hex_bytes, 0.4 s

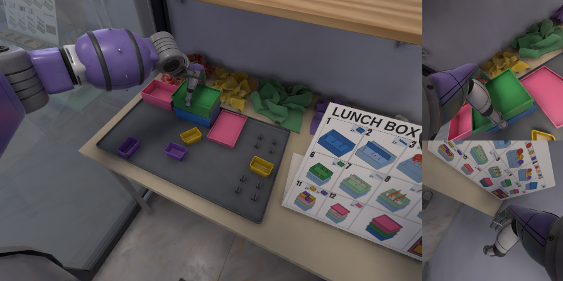R 327 284 -9, -9 55 -83, 68 64 36, 46, tips 15 16 124, 21 78 125, 4 78 125, -12 79 122. L -49 453 526, 0 100 0, -41 0 -91, 70, tips 15 11 123, 15 -104 124, 6 -45 63, -10 -43 56. Base. Head 24 54. Camera 566, 0 81 59, 100 0 0

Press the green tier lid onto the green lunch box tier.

8008008008008008008538008008008008008008008008008008008008007FE7DD8008008003F480080F7FE8007EF7FB800800800800800800800800800800800
